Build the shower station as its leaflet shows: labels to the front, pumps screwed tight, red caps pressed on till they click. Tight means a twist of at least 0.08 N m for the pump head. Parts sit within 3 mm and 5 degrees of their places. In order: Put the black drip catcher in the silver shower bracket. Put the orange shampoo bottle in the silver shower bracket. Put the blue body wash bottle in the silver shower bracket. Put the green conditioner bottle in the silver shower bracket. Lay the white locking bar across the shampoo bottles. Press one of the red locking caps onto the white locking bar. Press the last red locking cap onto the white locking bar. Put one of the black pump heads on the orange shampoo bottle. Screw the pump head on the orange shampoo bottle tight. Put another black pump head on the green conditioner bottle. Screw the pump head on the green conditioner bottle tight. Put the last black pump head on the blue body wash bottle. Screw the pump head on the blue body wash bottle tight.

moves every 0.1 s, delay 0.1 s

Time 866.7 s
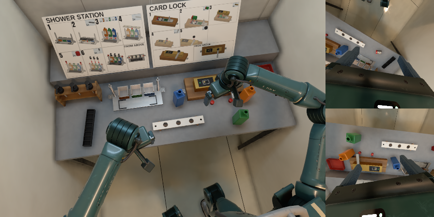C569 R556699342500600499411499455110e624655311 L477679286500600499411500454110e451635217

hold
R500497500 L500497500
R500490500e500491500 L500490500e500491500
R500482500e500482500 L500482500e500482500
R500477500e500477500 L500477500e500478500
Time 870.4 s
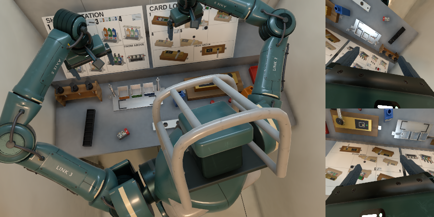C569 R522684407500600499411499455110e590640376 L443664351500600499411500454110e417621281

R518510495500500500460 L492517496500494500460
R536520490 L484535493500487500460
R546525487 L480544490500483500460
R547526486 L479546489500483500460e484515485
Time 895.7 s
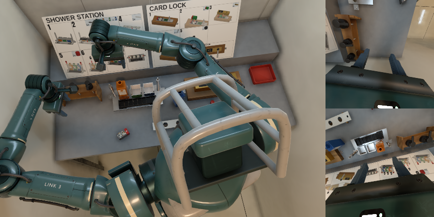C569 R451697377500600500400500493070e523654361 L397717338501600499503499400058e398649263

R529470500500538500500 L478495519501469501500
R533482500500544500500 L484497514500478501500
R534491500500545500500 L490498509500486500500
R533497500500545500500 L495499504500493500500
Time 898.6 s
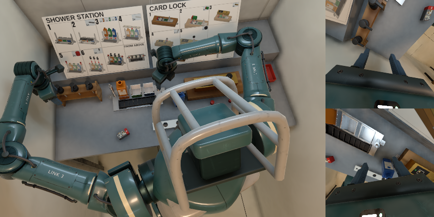C569 R504733375500600500567500575070e576664380 L389715348500600499544499410058e400648274

B491528442
B491531437
B491531437
B492529442
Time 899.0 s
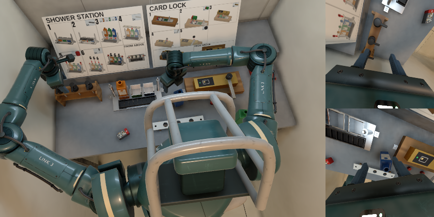C569 R514733369500600500579500562070e586664363 L396715363500600499527499404058e394648287

B493523452
R500500500 B495516467
B498507484
hold
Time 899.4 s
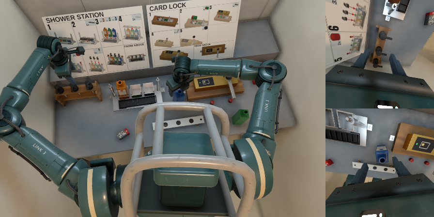C569 R520733364500600500586500551070e591664346 L402715373500600499515499401058e391648300

hold
hold
hold
hold
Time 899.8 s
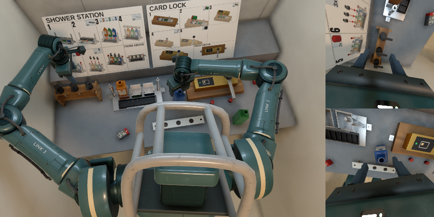C569 R520733364500600500586500551070e591664346 L403715373500600499515499401058e391648301

hold
L488497500
L475494501
L470493501
L472493501
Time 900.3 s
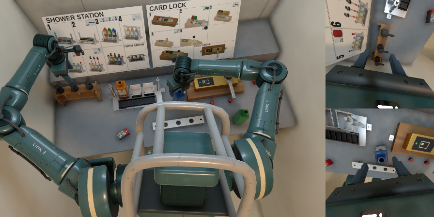C569 R520733364500600500586500551070e591664346 L397714373500600499515499401058e390649300

L479494500501500500500
L486497500
L493499500
hold
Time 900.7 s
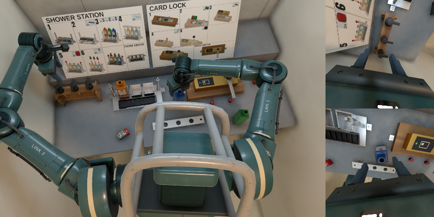C569 R520733364500600500586500551070e591664346 L388711374500600500515500401058e389649299

L500500500
hold
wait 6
R502509500500505500500
R504519500500509500500
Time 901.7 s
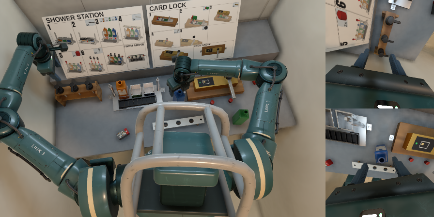C569 R520733364500600500586500551070e591664346 L387711374500600500515500401058e389649299

R505524500500509500500
R503523501500506500500
R501522500500503500500
R500521500 L500500500
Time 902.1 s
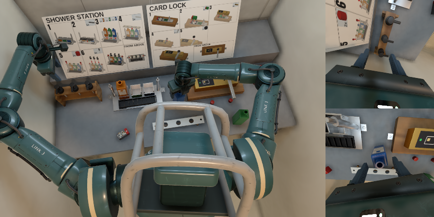C569 R522742364500600500591500541070e592669346 L387711374500600500515500401058e389649299

R500517500
R500512500
hold
hold
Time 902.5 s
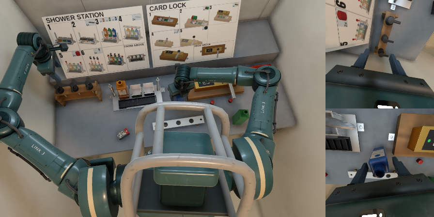C569 R522750364500600500592500540070e591673346 L387711374500600500515500401058e389649299

R500500500500500500460
hold
hold
hold
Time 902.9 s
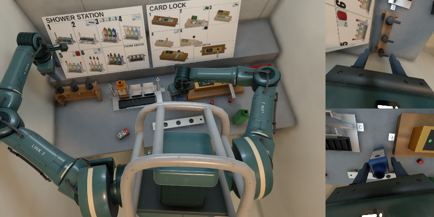C569 R522750364500600500592500540057e591673346 L387711374500600500515500401058e389649299

hold
hold
hold
hold
R500486500500499500500
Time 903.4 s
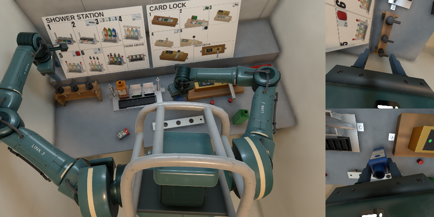C569 R522750364500600500592500540044e591673346 L387711374500600500515500401058e389649299

R499472500500495500500
R495462500501482500500
R491461499500468499500
R486467499500460499500
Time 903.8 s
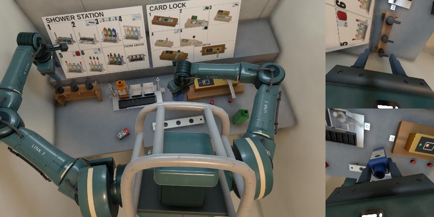C569 R520738364500600501582500557044e591668346 L387711374500600500515500401058e389649299

R482476499500458500500
R477485499500457500500e481490505
R472493499500457500500
R469498499500457500500
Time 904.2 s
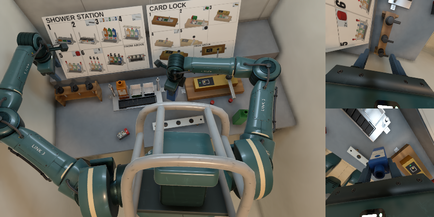C569 R512728364500600500533500595044e585662348 L388711374500600500515500401058e389649299

R468499498500458500500
R467500498500458500500
R467500498501457500500
R468498498501457500500
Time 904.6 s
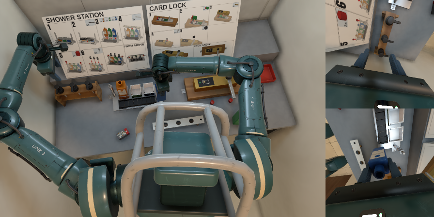C569 R498728363500600500470500595044e572663350 L387711374500600500515500401058e389649299

R470496500500457500500
R475496507500457500500
R482497515500457500500
R489499523500458500500
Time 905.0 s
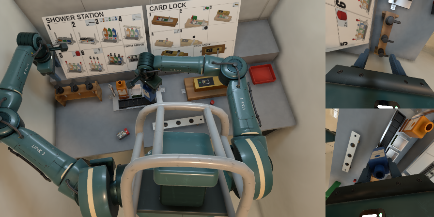C569 R486727365500600500418500558044e559664350 L387711374500600500515500401058e389649299

R494502528500459500500
R496504527501463500500
R497503522501469500500
R498502516501478500500
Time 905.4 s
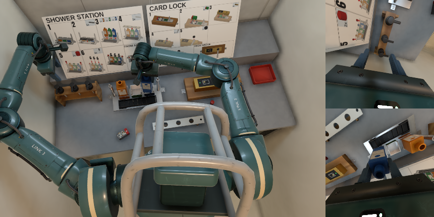C569 R483728376500600500400500504044e553666349 L387711374500600500515500401058e389649299

R498502510500486500500
R499501505500493500500
hold
hold
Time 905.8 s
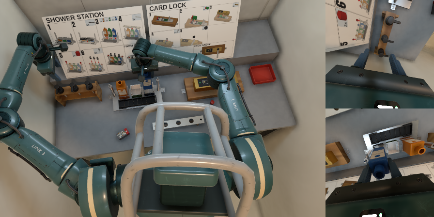C569 R482728380500600500401500486044e550667349 L387711374500600500515500401058e389649299

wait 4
R502505503
R503511506
R502513505
R500511501
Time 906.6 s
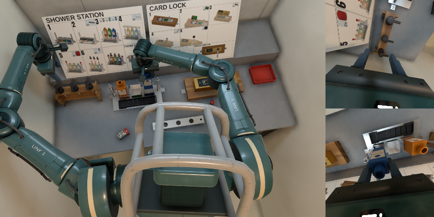C569 R483730381500600500401500486044e550668349 L387711374500600500515500401058e389649299

R499510499
R500510500
R500510500
R500509500
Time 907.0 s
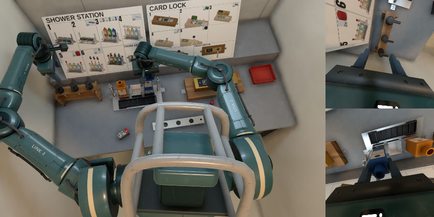C569 R483735382500600500401500486044e549670348 L387711374500600500515500401058e389649299

R500509500
R500509500
hold
R500501500
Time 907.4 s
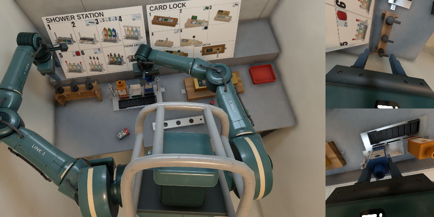C569 R483739382500600500401500486044e549673348 L387711374500600500515500401058e389649299

hold
hold
R500506500
R500512500499500500500
R500515500
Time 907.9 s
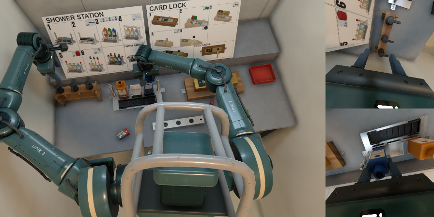C569 R483740382500600500401500486044e549673348 L387711374500600500515500401058e389649299

R500515500
R500513500
R500510500
hold
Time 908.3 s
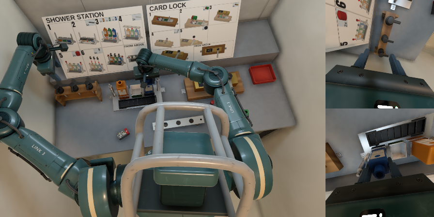C569 R483747382500600500401500486044e548677347 L387711374500600500515500401058e389649299

hold
hold
R500502500500500500510
R500502500500500500507
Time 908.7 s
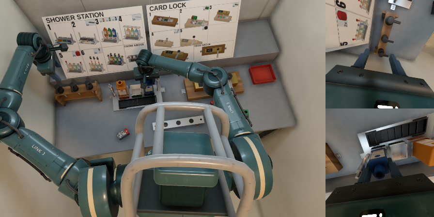C569 R483748382500600500401500486044e547677347 L387711374500600500515500401058e389649299

hold
hold
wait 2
R500484500
R500467500500501500519
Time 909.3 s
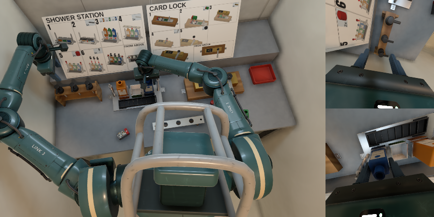C569 R483748382500600500401500486051e547677347 L387711374500600500515500401058e389649299

R501454500500504500500
R501448500500510500500
R501445500500522500500
R500445499500533500500
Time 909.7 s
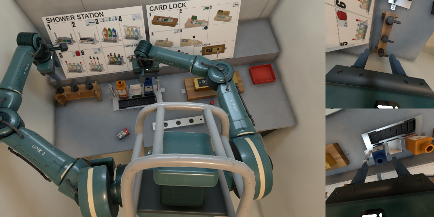C569 R483730382500600500400500493070e550668349 L387711374500600500515500401058e389649299

R500445500500539500500
R501445500500542500500
R504448499500543500500
R508452497500544500500
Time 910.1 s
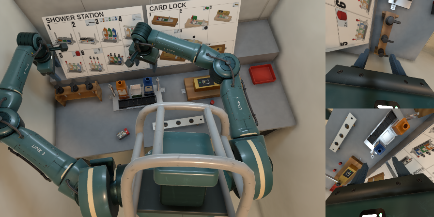C569 R484706382500600500412500547070e550655348 L387711374500600500515500401058e389649299

R517460494500544500500e517474497
R527469490500545500500
R537480486499545500500
R544490484499544500500
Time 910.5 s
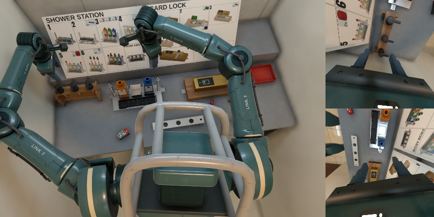C569 R491688379500600501459499591070e558644347 L387711374500600500515500401058e389649299

R549496482500543500500
R552499481500542500500
R553501480500542500500e556494486
R553501480500542500500e553494482
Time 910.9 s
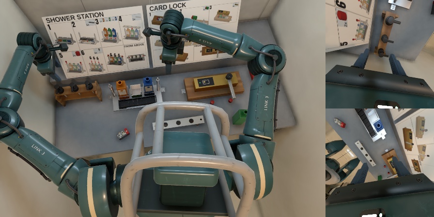C569 R511685371500600501523499597070e580641345 L387711374500600500515500401058e389649299

R552501480499542500500e551498479
R552501481499542500500e549501476
R552501481499542500500e548502472
R552502480500542500500
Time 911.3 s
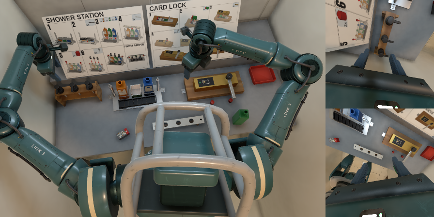C569 R533685362500600501576500565070e603640336 L387711374500600500515500401058e389649299

R551507481500543500500
R550513482500544500500
R547521483499545500500
R543529484499545500500
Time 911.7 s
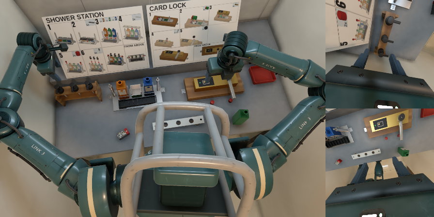C569 R555688353499600501600501506070e622644321 L387711374500600500515500401058e389649299

R538536486500544500500
R533541488500543500500
R531544489500542500500
R531544489500541500500
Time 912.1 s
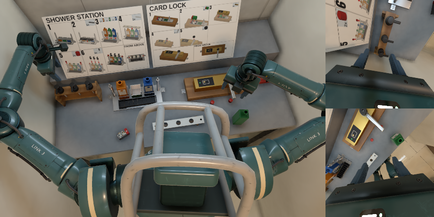C569 R572703347499600501582501443070e635655306 L387711374500600500515500401058e389649299

R531544489500541500500
R530543489500540500500
R526538490500536500500
R522531491500530500500
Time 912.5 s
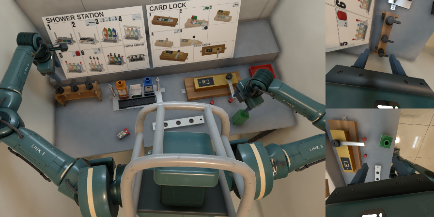C569 R585723342500600500534500406070e641665292 L387711374500600500515500401058e389649299

R516522494500522500500
R510515496500514500500
R505507498500507500500
hold
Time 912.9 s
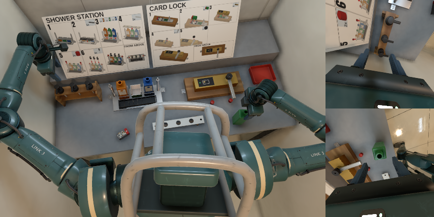C569 R592733339500600500500500400070e642667284 L387711374500600500515500401058e389649299

R500500500
hold
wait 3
R500501500500488500500
R501501500500475500500
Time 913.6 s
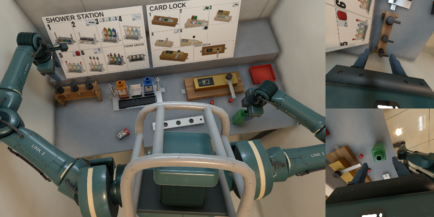C569 R593734339500600500498500400070e642667284 L387711374500600500515500401058e389649299

R501501500500466500500
R501501500500462500500
R502502500500461499500e499503498
R502503500500462499500
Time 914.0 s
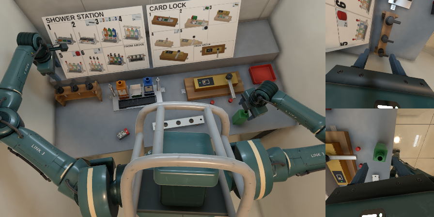C569 R593734339499600500543500410070e642667283 L387711374500600500515500401058e389649299

R501503500500461500500
R501502501500461500500
R502503500500461499500
R502505500500462499500
